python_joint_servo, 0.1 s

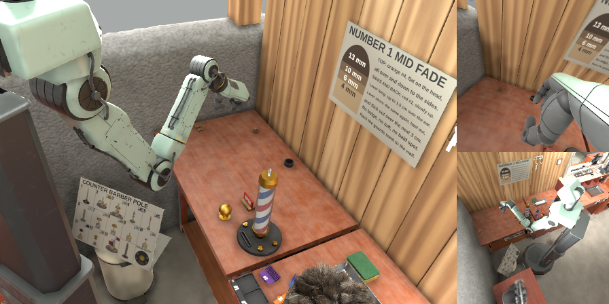R joints 1 21 114 -11 -97 40, 678 -25 1096, 19 23 -95, 76 -65 0, 21, tips 22 27 129, 23 81 130, 8 53 89, -13 48 79. Torso joints 743. Base. Camera -323 -575 1836, 68 37 -64, 51 -86 5
arm.servo_j([0.024, 0.370, 1.996, -0.199, -1.685, 0.695])
arm.gripper.move(0.021)
arm.move_thumb(0.022, 0.027, 0.129)
arm.move_index(0.023, 0.081, 0.130)
arm.move_middle(0.008, 0.053, 0.089)
arm.move_ring(-0.013, 0.048, 0.079)
torso.move(0.743)
base.move(0.000, 0.000, 0.000)

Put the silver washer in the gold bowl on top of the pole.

arm.servo_j([-0.071, 0.438, 1.867, -0.230, -1.625, 0.758])
arm.gripper.move(0.022)
arm.move_thumb(0.022, 0.026, 0.129)
arm.move_index(0.023, 0.079, 0.130)
arm.move_ring(-0.013, 0.049, 0.079)
